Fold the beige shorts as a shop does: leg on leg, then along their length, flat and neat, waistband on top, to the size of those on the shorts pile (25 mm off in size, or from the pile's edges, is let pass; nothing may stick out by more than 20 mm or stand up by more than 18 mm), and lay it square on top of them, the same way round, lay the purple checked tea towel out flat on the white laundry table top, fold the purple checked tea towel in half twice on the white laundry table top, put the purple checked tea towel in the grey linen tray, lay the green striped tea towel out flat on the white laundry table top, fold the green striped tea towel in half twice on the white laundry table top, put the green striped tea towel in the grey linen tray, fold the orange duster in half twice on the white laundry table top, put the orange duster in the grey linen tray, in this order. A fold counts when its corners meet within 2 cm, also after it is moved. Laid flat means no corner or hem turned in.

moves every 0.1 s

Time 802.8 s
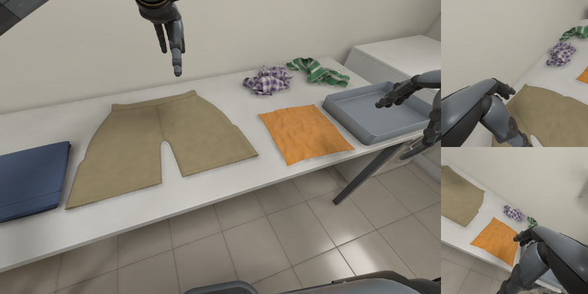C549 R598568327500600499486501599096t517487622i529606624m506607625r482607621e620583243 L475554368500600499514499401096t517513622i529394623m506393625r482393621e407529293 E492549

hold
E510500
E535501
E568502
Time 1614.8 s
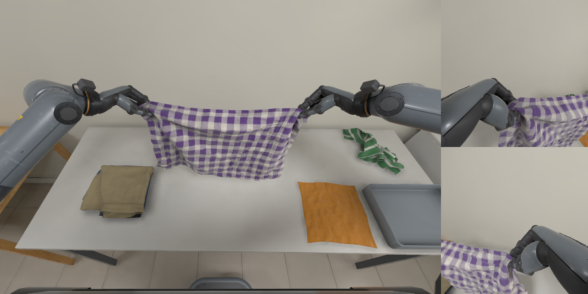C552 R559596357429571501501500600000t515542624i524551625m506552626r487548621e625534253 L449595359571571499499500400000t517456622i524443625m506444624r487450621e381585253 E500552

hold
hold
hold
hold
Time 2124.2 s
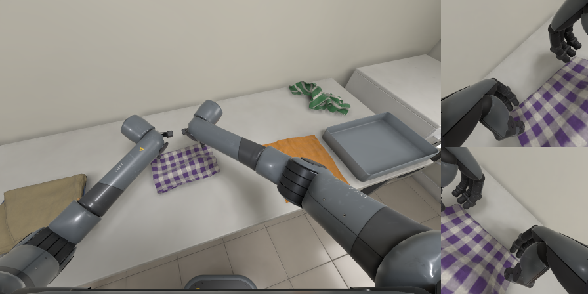C552 R479657381506599487458515590031t517523623i526571625m506571624r485571621e546593299 L439656368504599485526484405031t517477624i526429624m506429625r485429621e411610267 E500552

R507485481504500502500 L507484480505500501500
R507490478504500502500e531515490 L507489479505500501500e491503480
R507495477503500502500 L507496478504500501500
R507499477503500502500 L507500477503500501500
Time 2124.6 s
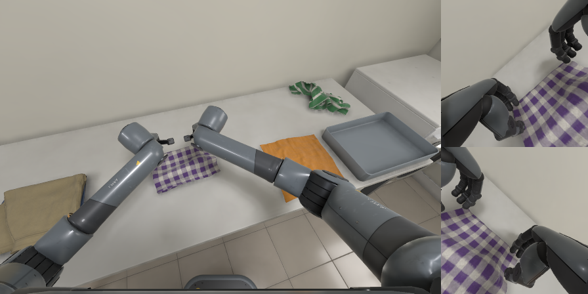C552 R482652373503600493458508591031t517523623i526571625m506571624r485571621e559599294 L441651360502600493526492404031t517477624i526429624m506429625r485429621e407611258 E500552

R508501476502500501500 L508501477503500501500
R509503475502500501500 L509502476503500501500
R508503475502500501500 L508503475502500501500
R507504476502500501500 L508504476502500501500
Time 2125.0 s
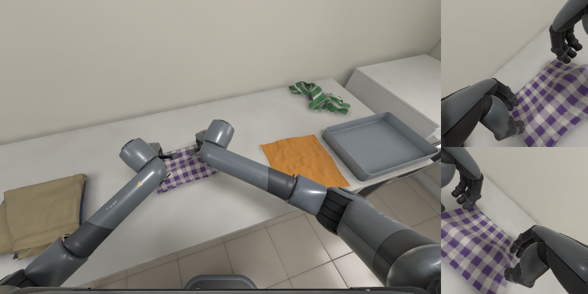C552 R485653362501600497458503591031t517523623i526571625m506571624r485571621e568605287 L445652349501600497526497404031t517477624i526429624m506429625r485429621e406613248 E500552

R506505480502500501500 L507504480502500501500
R505505485 L505504484
R504503489501500500500 L504504489501501500500
R502502494
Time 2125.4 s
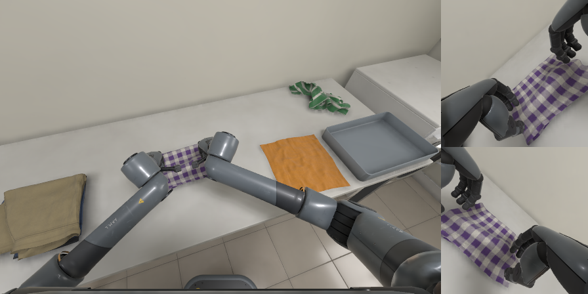C552 R488654355500600500458500591031t517523623i526571625m506571624r485571621e572609281 L447653342500600500526500403031t517477624i526429624m506429625r485429621e406614241 E500552

L500501499500500500500
hold
L500500500
Lt500499500i500499500
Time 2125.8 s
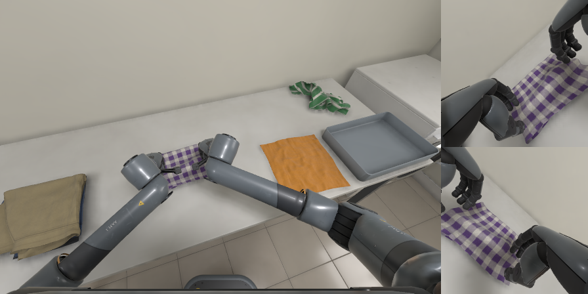C552 R488655355500600500458500591031t517523623i526571625m506571624r485571621e573609281 L447654341500600500526500403031t517477624i526429624m506429625r485429621e406614240 E500552

R500503500 L501503499t500499500i500501500
R500508500r500499500 L501508499i500502500m500501500r500501500
R500514500500501501500t500505500i500498500m500499500 L501514498501500500500t500497500i500501500
R500517501501502501500t500501500m500498500 L501517498502500500500t500498500i500501500m500502500r500502500
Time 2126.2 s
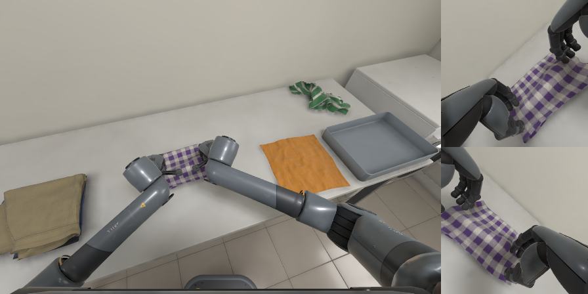C552 R488658355500600500459500591030t517524624i526570625m506571624r485570621e572609280 L448657341500600500526500403029t517476624i526430624m506430625r485430621e406614240 E500552

R500519500501503501500t500503500m500499500 L501518497t500498500m500501500e501500496
R500518500501503500500t500499500m500499500r500499500 L502518497501500501500t500494499i500503500m500502500r500502500e501500497
R500516500501502500500m500499500 L502516498502500501500t500501500i500499500m500501500
R500514500 L502514498t500497500i500501500m500501500
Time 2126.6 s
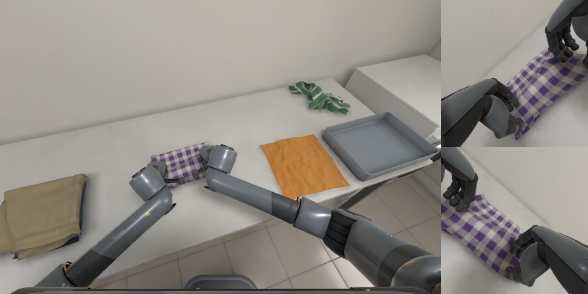C552 R487666355499600501462499593027t517525624i526569625m506569624r485569621e570612278 L448665340499600503526503403023t517471623i525432624m506432625r486432621e407615238 E500552

R500511500501501501500 L501511499t500502500i500501500m500501500r500501500
R500508500e499501500 L500507499t500498500
Re500499502 L500503499t500502500
hold
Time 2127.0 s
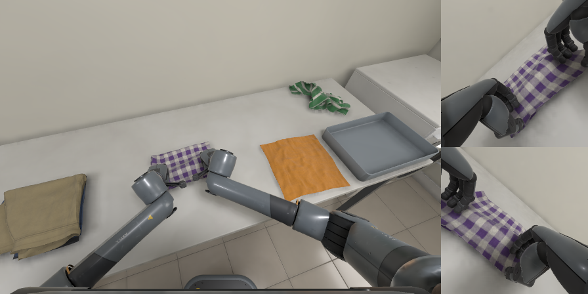C552 R487669355498600502463497593027t517525623i526569625m506568624r485569621e569612277 L448668340499600503526503403023t517472623i525433624m506433625r486433621e408615237 E500552

hold
L500500500
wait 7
R500503501 L500502501
R500505501 L499505502
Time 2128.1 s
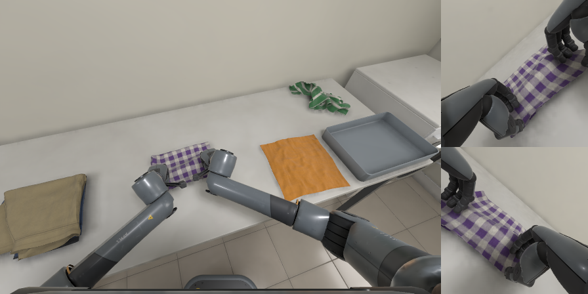C552 R487670355498600502463497593027t517525623i526569625m506568624r485569621e569612277 L448669340499600503526503403025t517474623i525433624m506433624r486433621e408615237 E500552

R500506500 L499506502
R499505500 L500505501
R499503500
L500501500
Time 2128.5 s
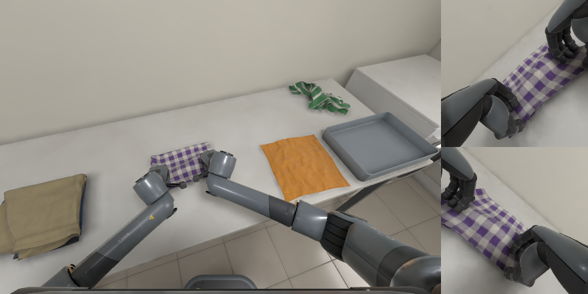C552 R487672355498600502463497593027t517525623i526569625m506568624r485569621e568612277 L448671340499600503526503403025t517474623i525433624m506433624r486433621e409616237 E500552

hold
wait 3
R500501500 L500501500
R500503500 L500502500
R500504500 L500503500
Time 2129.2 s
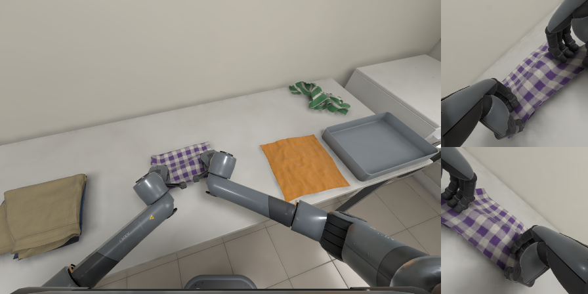C552 R487672356498600502463497593027t517525623i526569625m506568624r485569621e568612277 L448671341499600503526503403025t517474623i525433624m506433624r486433621e409616238 E500552

R500504500 L500503500
R501504499 L500503500
R501504499m500501501 L500503500
hold
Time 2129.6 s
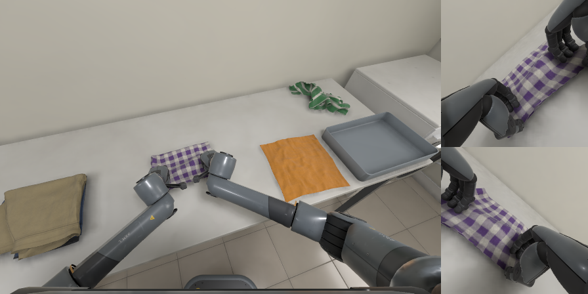C552 R487673356498600503463497593027t517525623i526569624m506568624r485569621e568613277 L448672341499600503526503403024t517473623i525433624m506433624r486433621e409616238 E500552

L500503500
Rm500501501
R500505500
Lt500500501i500501501
Rm500502501
R501504500 L500504500
hold
L499504500t501501500
Rm500502501
R500505500i500499501 Li500500499
L500503500
Rt500500501 Lt501501500
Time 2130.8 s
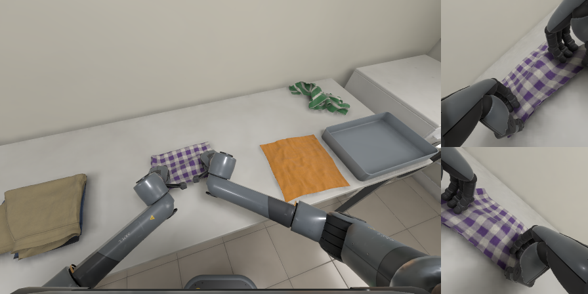C552 R487673356498600503463496593027t517525623i525568625m506568624r485569621e568613277 L448672341499600503526503403023t516473623i525434624m506433624r486433621e409616238 E500552

Li500499500
R501505500
Rt500500499m500502501 Lt501502501
R501505500t500500499i500500499 L500503501
R501505500500501499500 Lt502502501
L500504500
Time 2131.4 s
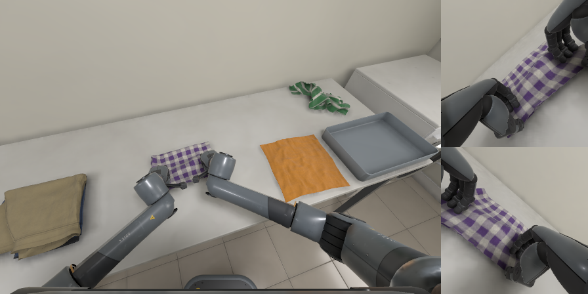C552 R487673356498600504464496593026t517525623i525568625m506568625r485569621e568613277 L448672341499600503526503403024t517473624i525433625m506433624r486433621e409616238 E500552

R501504500 Lt502502500
R501504500499500500500 L500504500
Rm500502501
hold
Rt500499501i500501500
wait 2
R501505500
hold
Lt501502501
Ri500499500
hold
Rt500498500
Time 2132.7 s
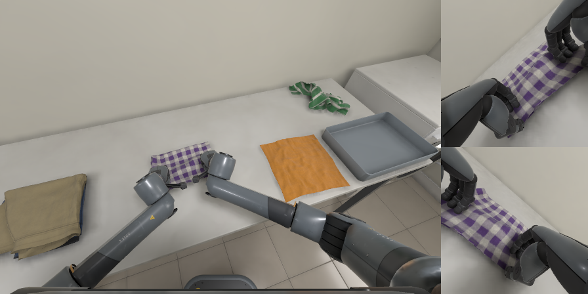C552 R487673356498600503464496593026t517526624i525569624m506569625r485569621e568613277 L448672341499600503526503403024t517473624i525433625m506433624r486433621e409616238 E500552

hold
Rt501500500i500499500m500499500r500498500 Lt501500500i500501500m500501500r500501500
Rt500503500r501494500 Lt500497500r501506500
Rt501508498i500497499m500498499 L500503500t501492498i500504499m500502499
Rt501513497i500494499m500496499 Lt501487497i500506499m500503499
Rt502517495i499491498m500495499 Lt501486496i499507498m500504499
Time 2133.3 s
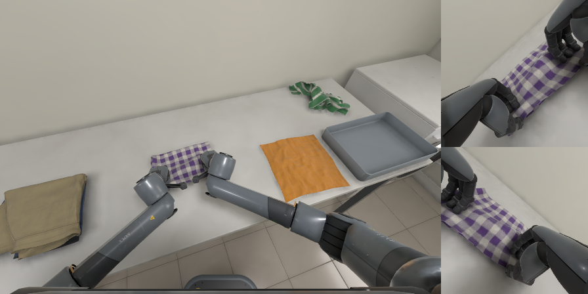C552 R487673356498600503464496593018t517532622i525566624m506567624r486563621e568613277 L448672341499600503526503403015t517467622i525436624m506435624r486438621e409616238 E500552

Rt502517495i499490498m500495499 L499503501t501487496i499507498m500504499
Rt502515495i499490497m500495499r500498500 Lt501490497i499507498m500504499r500502500
hold
R501504500t502513495i499491497m500495499r500497500 L500503500t501494498i500505499m500503500r500502500
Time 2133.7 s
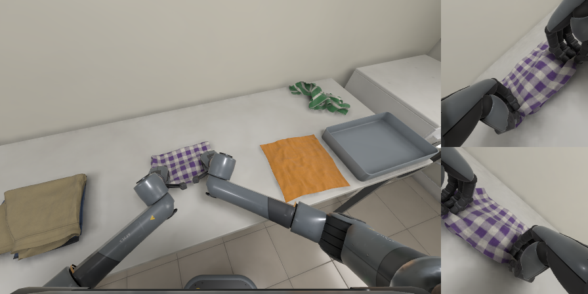C552 R487673356498600503464496593002t517542620i525560623m506562623r486562621e568613277 L448673341499600503526503403000t518457620i525441623m506439623r486440621e409616238 E500552

R501505500 Li500506499m500503500r500502500
Rt502510496i499493498r500498500 L500503499499500500500t501492497r500502500
Rt502511496i499492498m500496499 L500504499i499507498m500503499r500502500
Rt502512495i499491498m500495499r500498500 Lt501491497m500503499r500502500
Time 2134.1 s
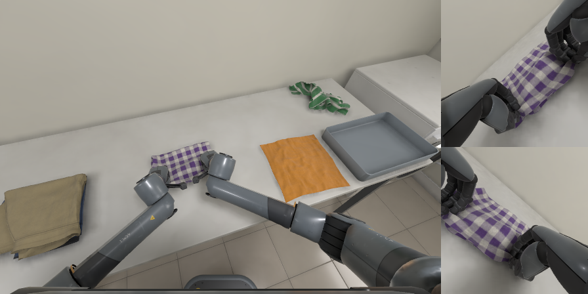C552 R487673356498600504464496593000t517544620i525559623m506561623r486559621e568613277 L448673341499600504526504403000t518456620i525442623m506442623r486443621e409616238 E500552

Rt502514494i499490497m500494499 Lt501490496i499508497m500503499
Rt502515493i499489496r500498500 Lt501489496i499509497m500503499r500502500
Rt503516493i499488496m500494498 Lt502487495i499510497m500504499
Rm500494498r500498500 L500504500t502485494i499511496
Lt502483492i499513495m500505498r500501500
Rt503516493m500493498 Li499514495m500506498r500501500
R502505501i499487496 Lt503483492
Rr500499500 L500503500r500501500
Rt503517492i499487495m500493498 Lt503482492i499514495m500506498r500502500
R502505500t503518492i499487495r500499500 L500504500
Rm500493498r500499500 Lt503481491
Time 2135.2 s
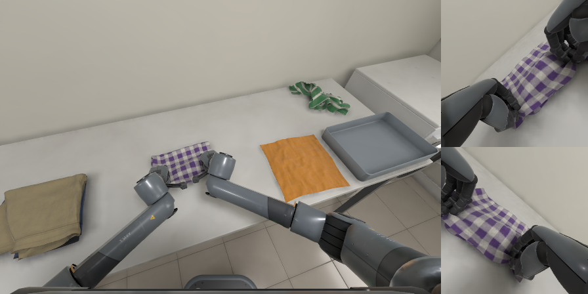C552 R487673356498600503464496593000t517544621i524558624m506558624r487555621e568613277 L448672341499600503526503403000t517455621i524443624m506444624r487447621e409616238 E500552

Li499515494m500507497r500501500
Rt503519491i499486494m500492497r500499500 Lr500501500
hold
Rr500499500
R502502500 L500501499
R502498500 L500497499
R501492502 L499491501499500500500t504480491
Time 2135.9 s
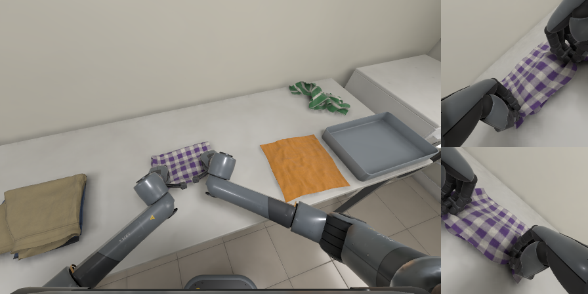C552 R487672355498600503464497593000t517544621i524558624m506558624r487554621e568613277 L448672341499600503526503403000t517455621i524443624m506444624r487448621e409616238 E500552

R500486503 L499485503
R499481504 L498481504
R498479504 L498479505i499515494r500501500
R499485503 L499485503m500507497
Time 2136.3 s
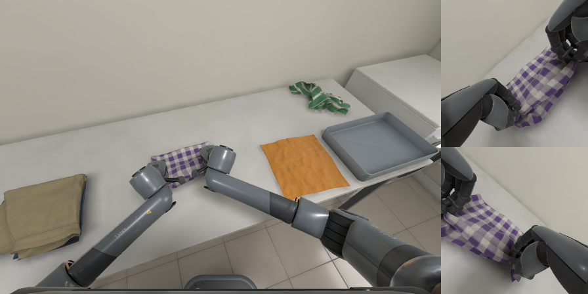C552 R487665357498600503464497593000t517544621i524558624m506557624r487553621e569611278 L448664342499600502526502403000t517455621i524443624m506445623r487448621e408615239 E500552

hold
R500499501 Lt504480490
L500500500i499516493
hold
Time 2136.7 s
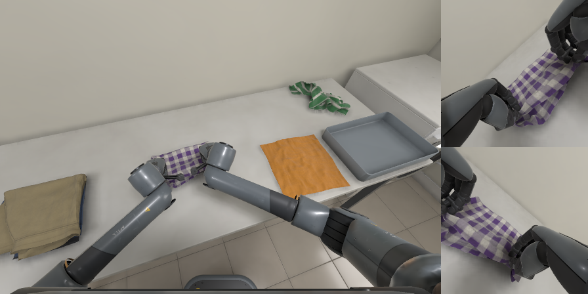C552 R487663357498600503464497593000t517544621i524558624m506557624r487553621e569611279 L448662342499600502526502403000t516455621i524443624m506445624r487449621e408615239 E500552

R500501500 L500501500
R500507500 L500506500
R500513500 L500513500
R501515498 L501516499
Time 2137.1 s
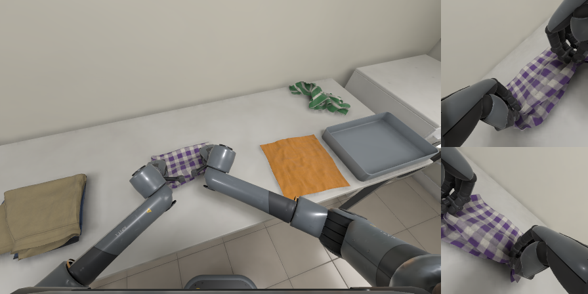C552 R487667357499600503464497593000t517544621i524558624m506557624r487553621e568611278 L447666342499600502526502403000t516455621i524444624m506445624r487449621e408615239 E500552

R501514496 L501515497
R501512495 L502512495
R502510495 L502510495
R502507497 L501507497
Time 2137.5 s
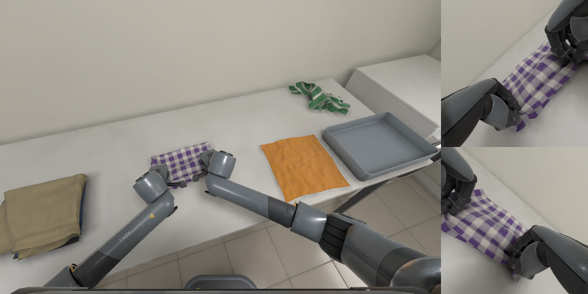C552 R487671356498600503464497593000t517544621i524558624m506557624r487553621e568613276 L448671341499600502526502403000t516455621i524444624m506445624r487449621e410616238 E500552

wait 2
R500501500 Li499515494
hold
L500501500
L500502500r500501500
